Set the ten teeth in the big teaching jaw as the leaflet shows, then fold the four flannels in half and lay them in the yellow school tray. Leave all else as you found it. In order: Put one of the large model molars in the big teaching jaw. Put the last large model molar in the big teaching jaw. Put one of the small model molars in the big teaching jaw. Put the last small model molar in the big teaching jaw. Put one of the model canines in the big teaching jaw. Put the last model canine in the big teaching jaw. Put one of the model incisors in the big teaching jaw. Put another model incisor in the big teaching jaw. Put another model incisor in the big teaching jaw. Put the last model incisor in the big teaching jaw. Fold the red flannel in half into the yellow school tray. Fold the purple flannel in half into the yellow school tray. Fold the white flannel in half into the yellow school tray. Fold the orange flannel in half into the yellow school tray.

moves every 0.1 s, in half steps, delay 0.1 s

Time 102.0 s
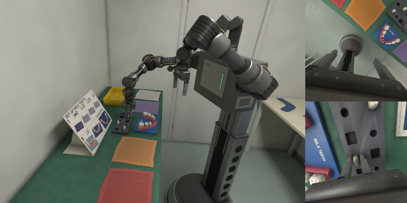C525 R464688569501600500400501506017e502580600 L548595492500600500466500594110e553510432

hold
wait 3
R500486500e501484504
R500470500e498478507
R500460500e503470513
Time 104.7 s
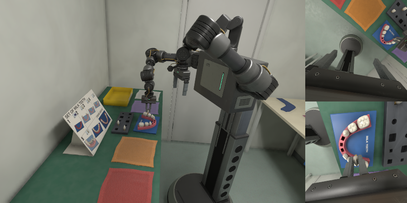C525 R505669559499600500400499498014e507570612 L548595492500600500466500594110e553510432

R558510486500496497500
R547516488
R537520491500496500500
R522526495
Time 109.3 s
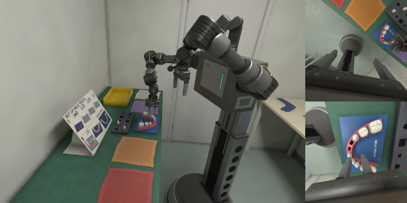C525 R510672554500600500400500496028e504574607 L548595492500600500466500594110e553510432

R431492484
R426496485500504500500
R422496483500504500503
R421498482
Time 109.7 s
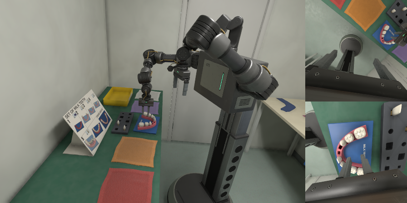C525 R497671551500600500400500498028e502571604 L548595492500600500466500594110e553510432

R418498481
R418500481500504500500
R418502481e483496457
R419504483501504502500e484500454
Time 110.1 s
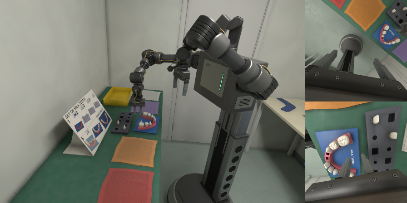C525 R482671548501600500400501500031e499571597 L548595492500600500466500594110e553510432

R419506483500504503500e483502450
R422506483e485506450
R428508484e484508446
R433512484500502500500e486514442
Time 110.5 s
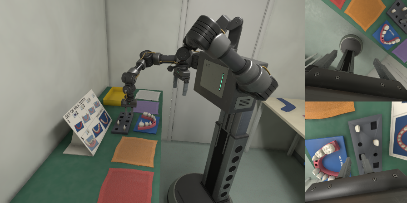C525 R467672545500600500400500503031e496571588 L548595492500600500466500594110e553510432

R437512486500504500503e489512442
R443514487
R450516489501502502500
R460520491501502502500
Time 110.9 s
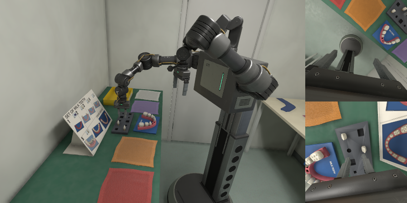C525 R454674542501600500400501505034e494574577 L548595492500600500466500594110e553510432

R467524494
R479530496
R490532498
R500534500
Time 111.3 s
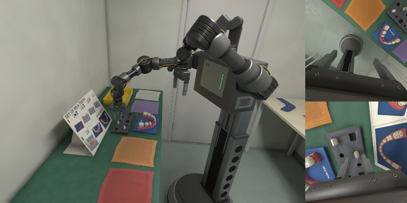C525 R448679541501600500400501505034e494578568 L548595492500600500466500594110e553510432

R501532502
R500534500
R500532500
R502522499
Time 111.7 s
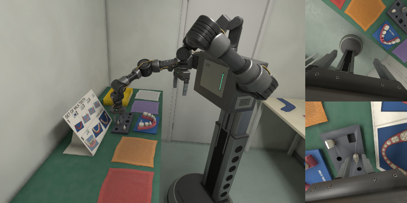C525 R448685541500600500400500505034e494583565 L548595492500600500466500594110e553510432

hold
hold
R500500500500502500466
hold
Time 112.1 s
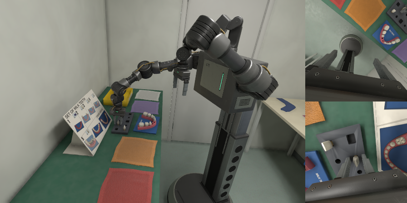C525 R448688541500600500400500505034e495585564 L548595492500600500466500594110e553510432

hold
hold
hold
hold
R500484500
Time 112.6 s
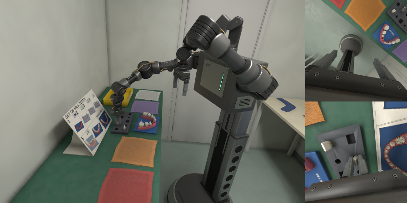C525 R448688541500600500400500506014e495586563 L548595492500600500466500594110e553510432

R500470500
R500460500
R501460502
R500460500
